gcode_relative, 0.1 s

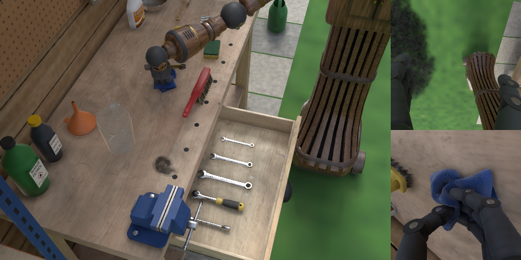R 436 -730 208, -48 -18 -86, 80 30 -52, 3, tips 0 -11 145, 23 1 146, 0 10 147, -23 5 145. L 435 370 454, 0 0 -100, 0 -100 0, 126, tips 0 76 145, 23 -74 147, 0 -74 147, -23 -74 147. Camera 1517 -176 1350, -58 -23 -78, -32 95 -5

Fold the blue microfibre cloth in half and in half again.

T1 G91 G1 X1.9 Y0.5 Z-0.3 A0.1 B-0.5 C0.0 S0.0
